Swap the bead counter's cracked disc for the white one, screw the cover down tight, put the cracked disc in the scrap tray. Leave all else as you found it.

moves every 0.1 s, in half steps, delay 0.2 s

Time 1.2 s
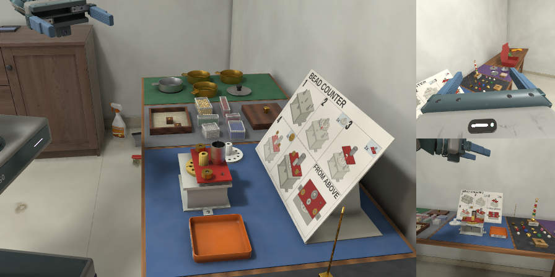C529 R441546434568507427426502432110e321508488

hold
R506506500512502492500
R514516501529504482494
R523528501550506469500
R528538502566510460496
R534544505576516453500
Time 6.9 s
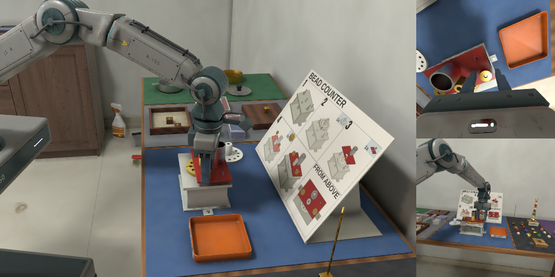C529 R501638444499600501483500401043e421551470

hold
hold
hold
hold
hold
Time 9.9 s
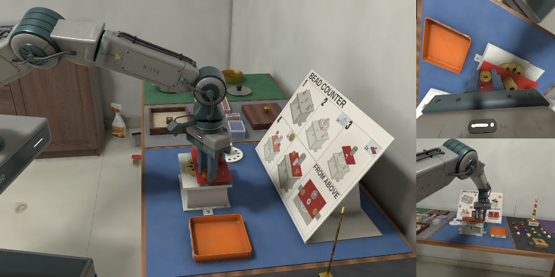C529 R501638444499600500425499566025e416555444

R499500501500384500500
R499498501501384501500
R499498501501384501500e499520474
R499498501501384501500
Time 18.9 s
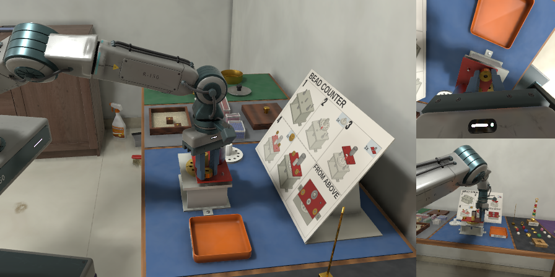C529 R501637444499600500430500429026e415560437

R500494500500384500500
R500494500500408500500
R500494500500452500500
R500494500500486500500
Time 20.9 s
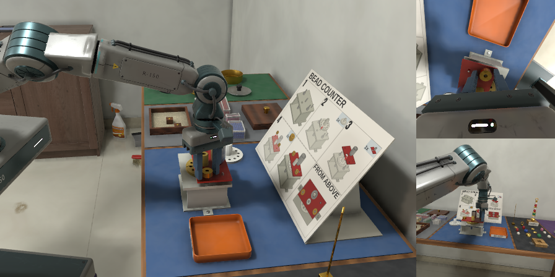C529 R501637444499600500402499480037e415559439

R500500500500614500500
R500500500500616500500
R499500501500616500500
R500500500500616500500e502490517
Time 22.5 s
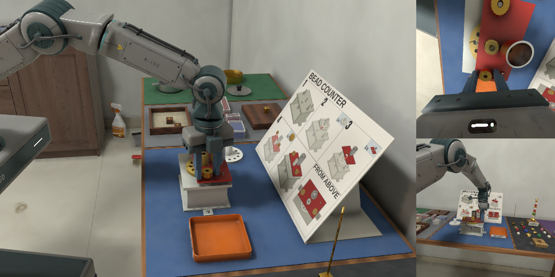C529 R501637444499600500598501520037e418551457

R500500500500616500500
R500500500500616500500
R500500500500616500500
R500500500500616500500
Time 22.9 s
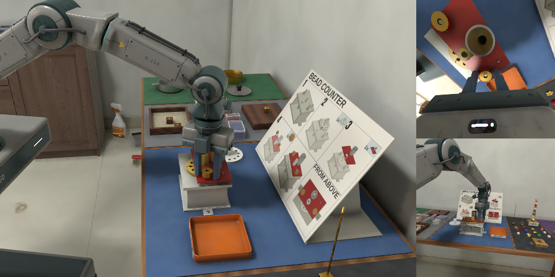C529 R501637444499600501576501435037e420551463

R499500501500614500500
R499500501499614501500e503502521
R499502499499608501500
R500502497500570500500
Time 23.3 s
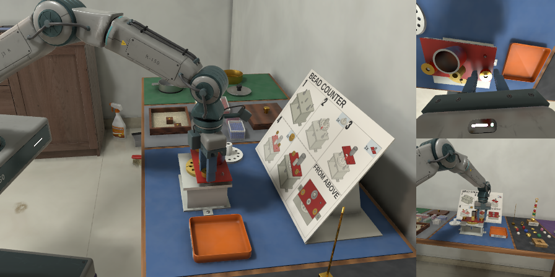C529 R500638445499600501505501400037e421551468

R500500500500530500500
hold
R501500501500500500478
R500500500
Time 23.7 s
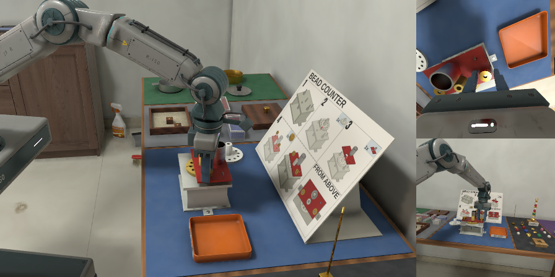C529 R500638444499600501483500401037e421551470

hold
hold
R500500500500492500500
R500500500500454500500
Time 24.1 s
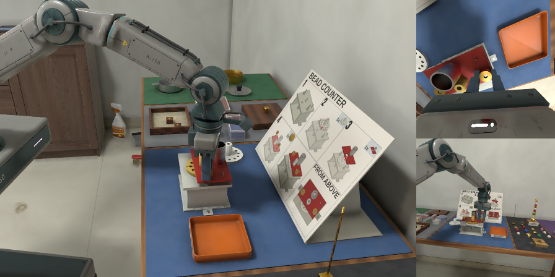C529 R501638444499600501483500401025e421551470

R500500500500412500500
R500500500500390500500
R500500500500386500500
R500500500501384499500
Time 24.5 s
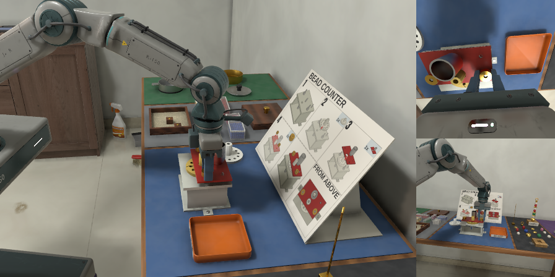C529 R501638444499600500542501409025e421551467

R500500500501384499500
R500500500500384500500
R500500500500384500500
R500500500500384500500e492502467
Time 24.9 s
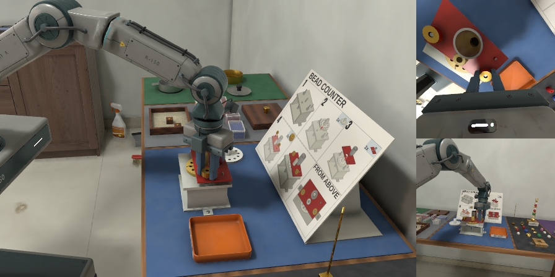C529 R501638444499600500591501459025e419551462

R500498500500384500500
R500498500501384499500
R500498500500384500500
R500498500500386500500
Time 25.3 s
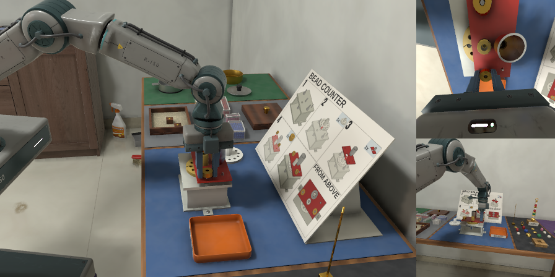C529 R501638444499600500593501538025e418551456

R500498500500386500500
R500498500500384500500
R500498500500384500500
R500498500500384500500
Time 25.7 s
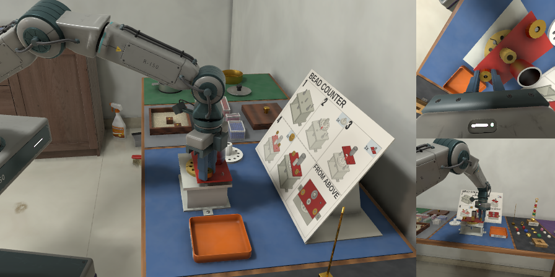C529 R501637444499600500527500596025e417552451

R500498500500384500500
R500498500500384500500e497514470
R500498500500384500500
R500498500500384500500
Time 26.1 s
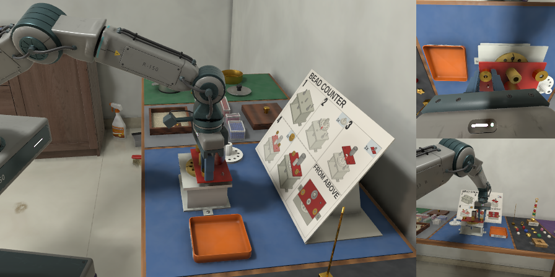C529 R501637444499600500458499591025e416554446

R500498500500384500500
R500498500500386500500
R500498500500386500500
R500498500500384500500
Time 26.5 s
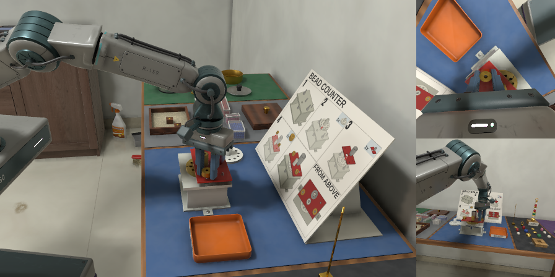C529 R501637444499600501403499522025e416556442

R500498500500384500500
R500496500500384500500e498518477
R500496500500384500500
R500496500500384500500
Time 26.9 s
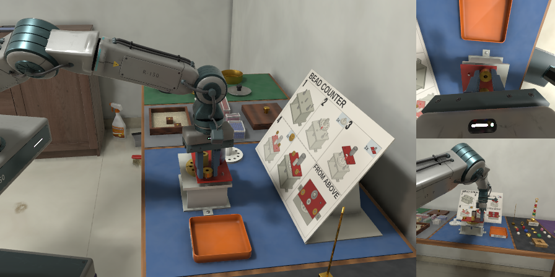C529 R501637444499600501412499453025e415559438

R500494500500384500500
R500494500500384500500
R500498500500392500500
R500502500500430500500
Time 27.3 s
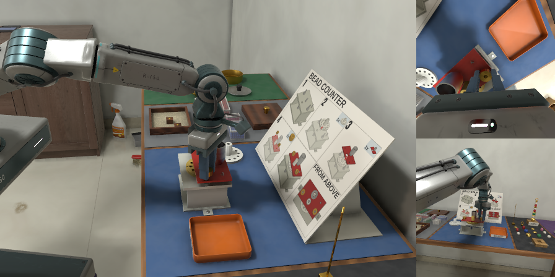C529 R501636444499600500483500401025e415562435

R499500501500472500500
hold
hold
R500500500500500500500
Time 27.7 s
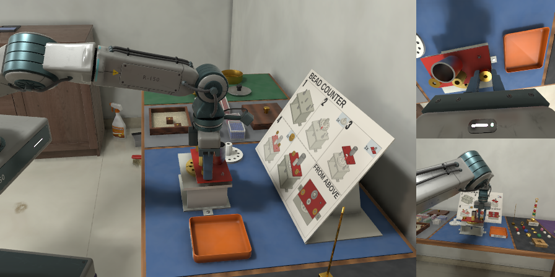C529 R501636444499600500504500400025e415563434

R500492500
R500478500e497498497
R490468501500524500500
R470470500500564500500
R452478500500596500500
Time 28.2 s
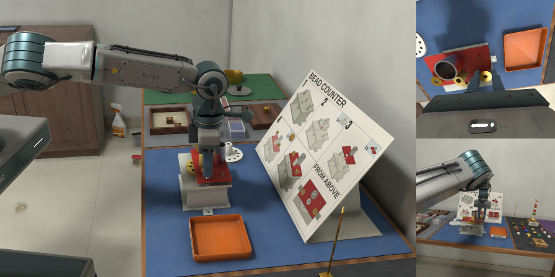C529 R499632444499600500493500400025e414562433

R438486500500608500500
R433494501500610500500
R431500501501610501500
R436508501501610501500
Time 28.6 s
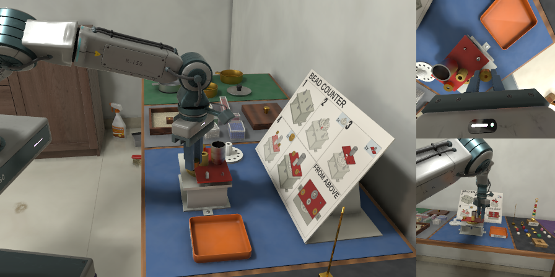C529 R487630444500600500427500431025e405549433

R446518500500608500500e467456511
R456528499500608500500
R465536500500610500500
R472544501501610501500
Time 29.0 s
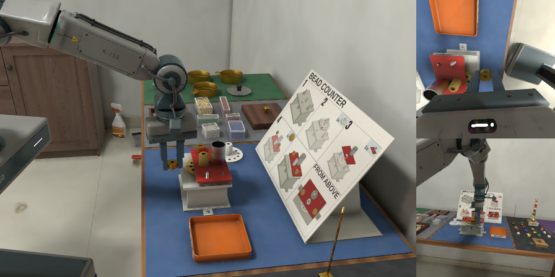C529 R478633444500600500400500491025e398539435

R477550502501610501500
R483556499500610500500
R489558499500610500500
R493560501500606500500
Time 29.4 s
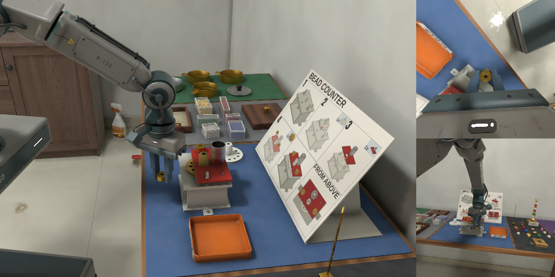C529 R473644445499600501423499564025e399536441

R496562501500600500500
R497556500500578500500
R499544501500542500500
R500528500500514500500
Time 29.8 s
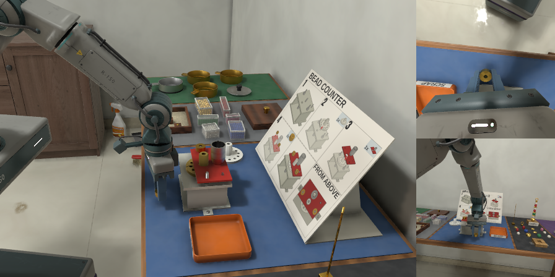C529 R471657445499600501484499599025e405539446

R500516500
R500508500500500500519
hold
hold
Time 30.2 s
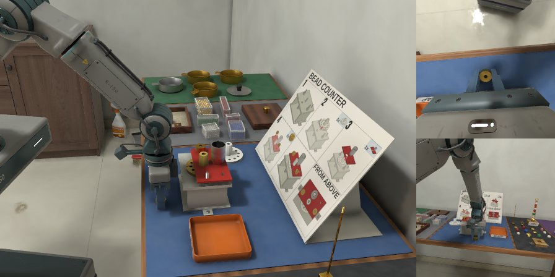C529 R471660445499600501486499599040e407541446

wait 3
R500484500
R500466500500508500500
R500444500500538500500
R501430501500570500500e474464528
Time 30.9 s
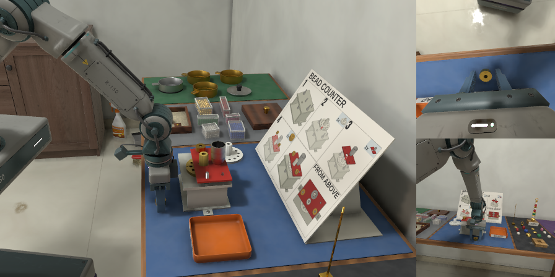C529 R471658445499600501486499599044e406540447

R504424504500594500500e475462538
R504426507499606501500e481466544
R509432513499612501500
R515438519500612500500
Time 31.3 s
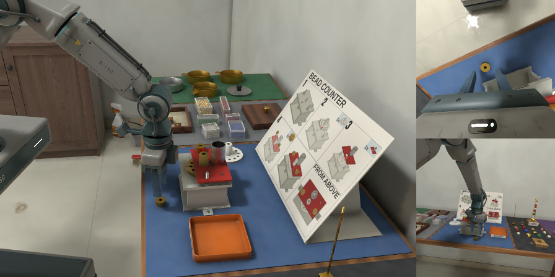C529 R472645445500600501537499593044e401532454

R519444524500612500500
R523452528500612500500
R529462536500612500500
R535470541500612500500
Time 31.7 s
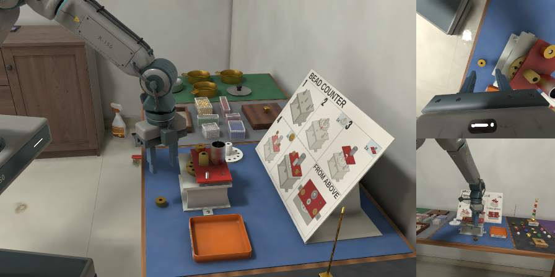C529 R475632449499600500592501540044e400529464

R541480549500612500500
R547490558500612500500
R551498562500612500500
R551502562500610500500
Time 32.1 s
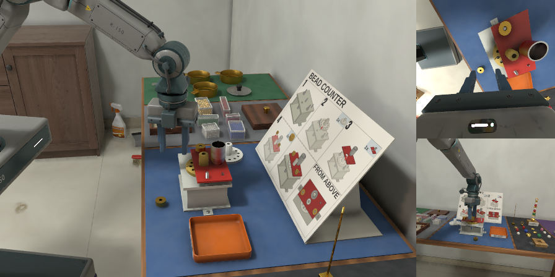C529 R482627458499600500593501463044e405531475

R549506561500610500500e534536547
R545510556500606500500e530536543
R533514540499586499500
R521514524499562499500
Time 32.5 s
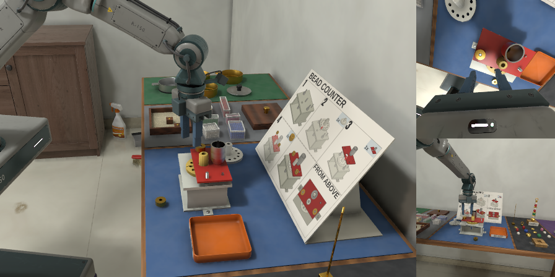C529 R493627471498600500540501408044e412539485

R509508510500534500500
hold
hold
hold
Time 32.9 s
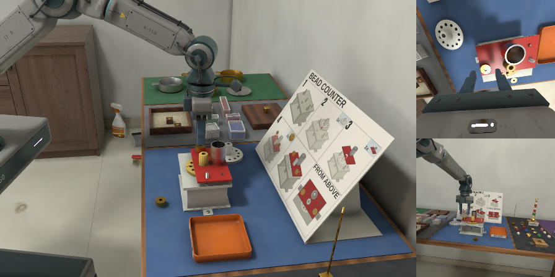C529 R496630475498600500503500400044e415542488

hold
R499510499
R499522499
R500534500
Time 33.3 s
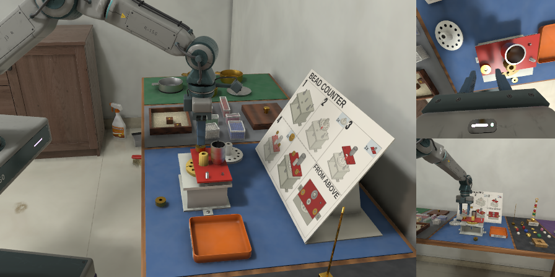C529 R496631475498600500503500400044e415542488

R500536500
R500530500
R500520500
R500510500
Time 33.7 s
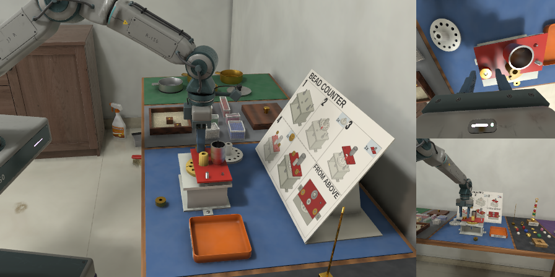C529 R496637475498600500503500400044e417544488

hold
hold
R500500500499500499471
hold
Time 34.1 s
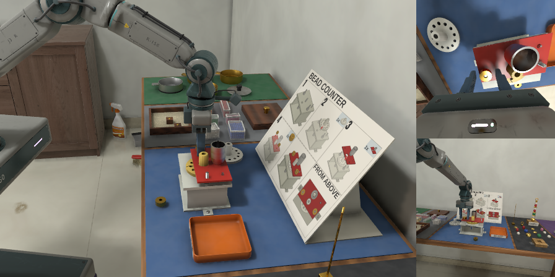C529 R496638475498600500503500400043e417545488

hold
hold
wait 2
R500498500500456500500
R500498500500410500500
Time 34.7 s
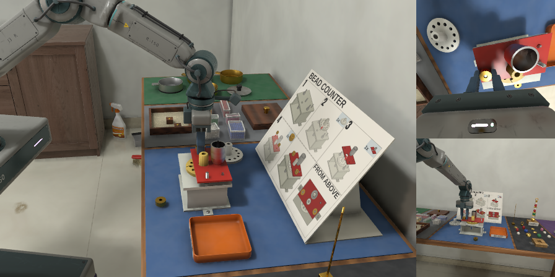C529 R496638475499600500505500400026e417545489

R500498500500386500500
R500498500500384500500
R500498500500384500500
R500498500500384500500
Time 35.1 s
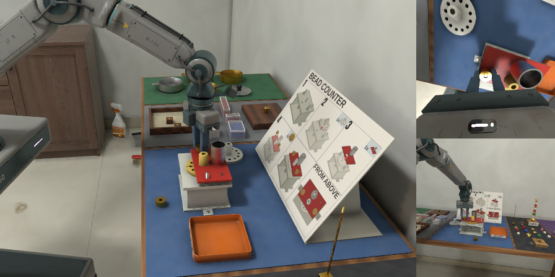C529 R496638475499600500567500426026e416543484

R500498500500386500500
R500498500501386501500e499500460
R500498500501384501500
R500498500501384501500
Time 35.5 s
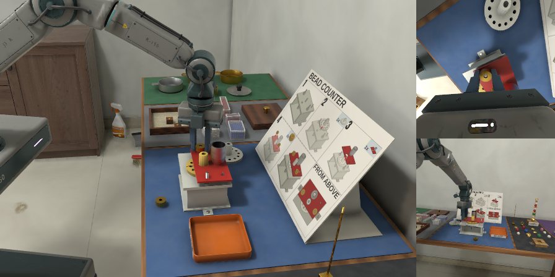C529 R496638475499600500600501507026e416543477

R500498500500384500500
R500498500500384500500
R500498500500384500500
R500498500500386500500
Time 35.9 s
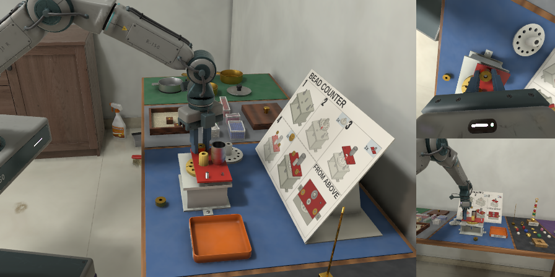C529 R496638475499600500563500578026e416543471

R500498500500386500500
R500498500500384500500
R500498500500384500500
R500498500500384500500e500514465
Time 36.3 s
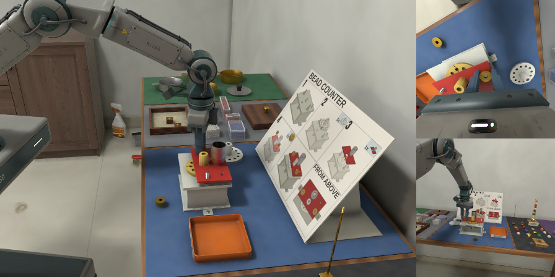C529 R496638475499600500498500600026e416545465

R500498500500384500500
R500498500500384500500
R500498500500384500500
R500498500500384500500
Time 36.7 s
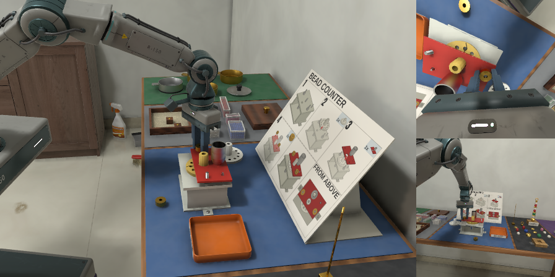C529 R496638475499600500419499559026e416547458

R500498500500386500500
R500498500500386500500
R500498500500384500500e503520468
R500498500500384500500
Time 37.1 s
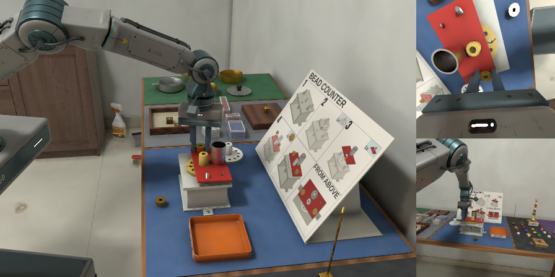C529 R496638475499600500402499483026e416550453

R500496500500384500500
R500496500500384500500
R500496500500384500500
R500494500500386500500
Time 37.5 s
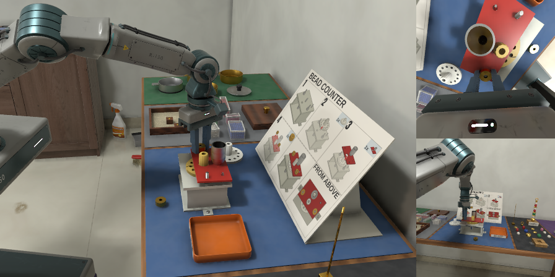C529 R496638475499600500437500422026e417554447

R500494500500386500500
R500494500500392500500e504524478
R500494500500428500500
hold
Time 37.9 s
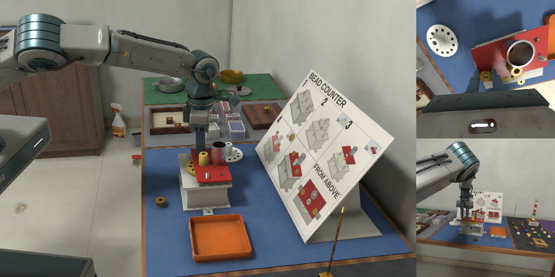C529 R496638475499600500511500401026e417558443

hold
hold
R500494500500500500511
hold
hold
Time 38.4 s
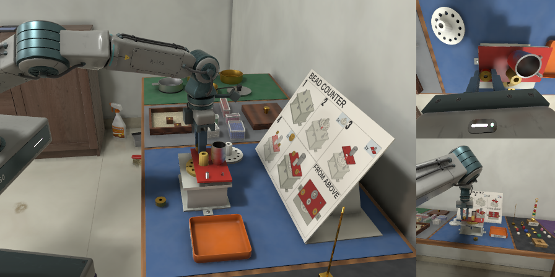C529 R496638475499600500524500403026e417559442

hold
R500502500500524500500
R499502501500568500500
R499500501500602500500
